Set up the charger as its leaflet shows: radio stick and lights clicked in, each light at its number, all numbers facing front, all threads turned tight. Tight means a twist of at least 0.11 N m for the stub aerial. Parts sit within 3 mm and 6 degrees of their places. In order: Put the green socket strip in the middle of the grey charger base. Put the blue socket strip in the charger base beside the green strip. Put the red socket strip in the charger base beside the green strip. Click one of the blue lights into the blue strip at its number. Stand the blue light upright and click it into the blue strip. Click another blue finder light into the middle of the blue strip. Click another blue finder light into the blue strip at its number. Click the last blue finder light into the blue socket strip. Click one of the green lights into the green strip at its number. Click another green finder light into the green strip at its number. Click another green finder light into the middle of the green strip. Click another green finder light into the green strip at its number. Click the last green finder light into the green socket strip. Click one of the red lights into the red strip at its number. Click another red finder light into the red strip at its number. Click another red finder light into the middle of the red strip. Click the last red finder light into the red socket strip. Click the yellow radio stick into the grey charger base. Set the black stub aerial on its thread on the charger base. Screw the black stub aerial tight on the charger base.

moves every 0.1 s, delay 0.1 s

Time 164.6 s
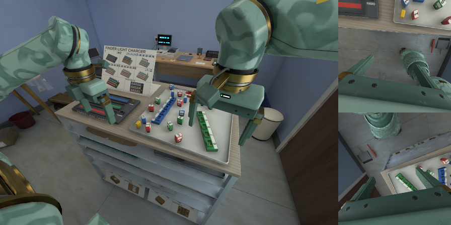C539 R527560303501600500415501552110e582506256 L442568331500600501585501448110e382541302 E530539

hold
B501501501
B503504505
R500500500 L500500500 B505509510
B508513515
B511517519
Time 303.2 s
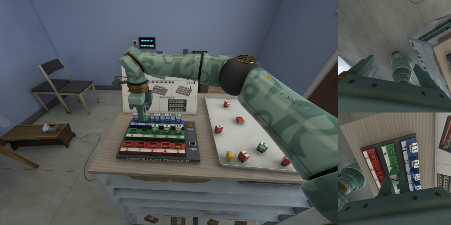C539 R473587348500600500507500600019e542531323 L384561262499600500576501565110e369517192 E479539

R500507500
R499516500
R499521500
R500522500
R500519500
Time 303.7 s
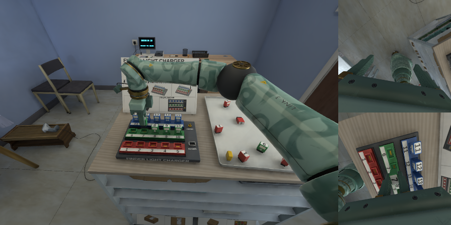C539 R472595348500600500507500600019e541535323 L384561262499600500576501565110e369517192 E479539

R500516499
R500512499
R501511499
R501509500
R502511500
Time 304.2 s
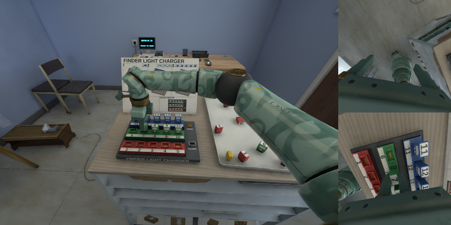C539 R472602348499600501506499600019e541539324 L384561262499600500576501565110e369517193 E479539

R502510500
hold
R502506500
hold
R502505500
R502501500
R502497500
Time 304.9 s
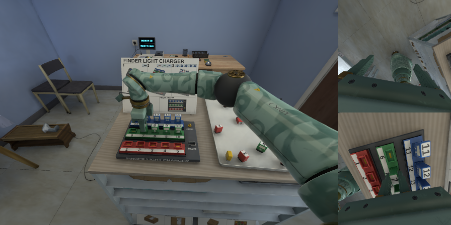C539 R472603348499600501507499600019e541540324 L384561262499600500576501565110e369517193 E479539

R502496500
hold
hold
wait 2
R502500500
R502502500500500499518
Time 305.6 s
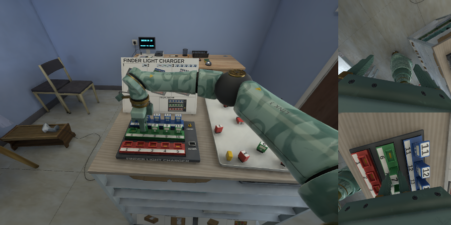C539 R472602348499600500507500600019e541540324 L384561262499600500576501565110e369517192 E479539

hold
R502500500
hold
R500496500
R501480499
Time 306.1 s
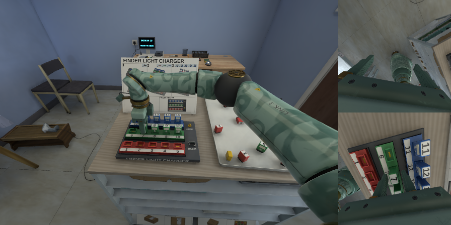C539 R472603348500600500506500600037e541540324 L384561262499600500576501565110e369517192 E479539

R505465498
R522466496500503500500
R541477494500507500503
R553491492500509500500
R559501491499509500500
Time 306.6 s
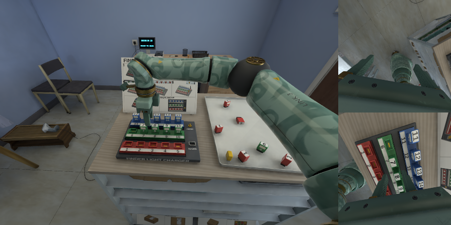C539 R482590347500600501512499599040e551532324 L384561262499600500576501565110e369517192 E479539

R561506490499509500500
R560507490499510499500
R561507490499511499500
R561507490499511500503
R561507490499511500500
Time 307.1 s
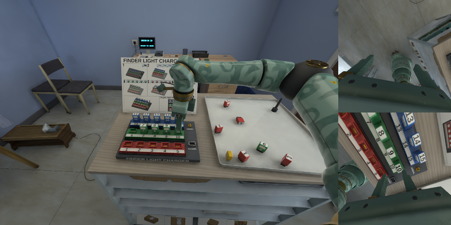C539 R514592342500600501530499596040e583534319 L384561262499600500576501565110e369517192 E479539

R560507490499511499500
R560507490499511499500
R560507490499511499503
R561507491500511499500
R561507491500511499500
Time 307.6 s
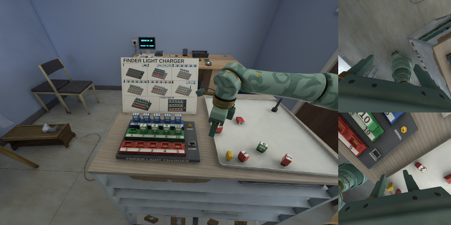C539 R546595337499600500549500587046e611538302 L384561262499600500576501565110e369517192 E479539

R560507490499510500500
R560507490499510500500
R560506491500509499500
R559506491500509499500
R549505492500507499500
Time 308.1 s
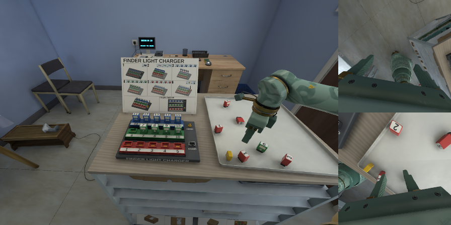C539 R578598331499600500564500577046e628542277 L384561262499600500576501565110e369517192 E479539

R537504494500504499500
R520503497
R507501499
hold
hold
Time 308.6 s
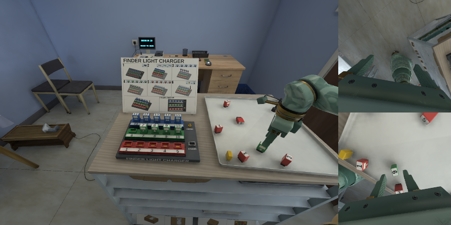C539 R595600329500600500569500572046e631543266 L384561262499600500576501565110e369517192 E479539

hold
hold
R500500501
hold
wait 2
R500508498
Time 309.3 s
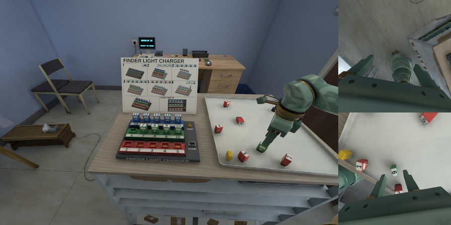C539 R594600329500600500569500572046e631543266 L384561262499600500576501565110e369517192 E479539

R500517498
R500521499500501500500
R500521500
R500515499
R500507499500500500460
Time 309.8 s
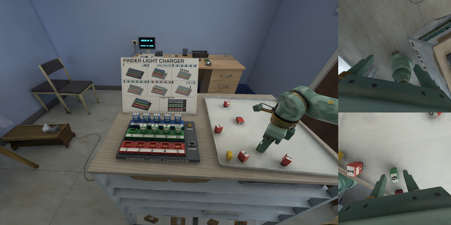C539 R594610328500600500570500572046e631543267 L384561262499600500576501565110e369517192 E479539

R500502500500500500460
R500500500500500500466e501503499
Re501503499
hold
hold
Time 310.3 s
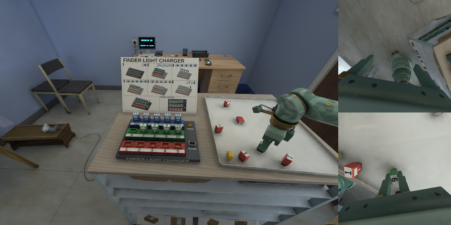C539 R595610328500600500570500572019e631544266 L384560262499600500576501565110e369517192 E479539

hold
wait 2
R495482500
R487466502500499500500
R469467504500497500500
R451475506500494500500
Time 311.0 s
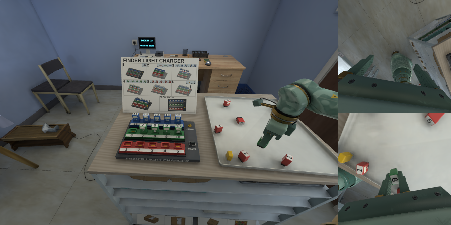C539 R590602329500600500569500572019e631543267 L384560262499600500576501565110e369517192 E479539

R442483508499492500500
R440487509499492500500
R440488508500492500500e473489547
R439488508500491501500e467487546
R440489508500490501500e465488542
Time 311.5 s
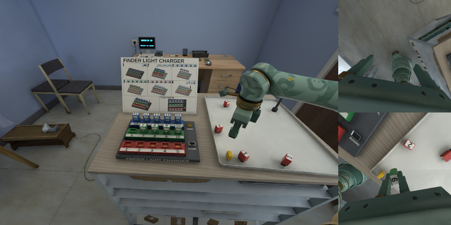C539 R558593334501600500558500582019e620540291 L384560262499600499576501565110e369517192 E479539

R441490508500490501500
R441489508501491501500
R440489508501491501500
R440489509500490501500
R440489509500490500500
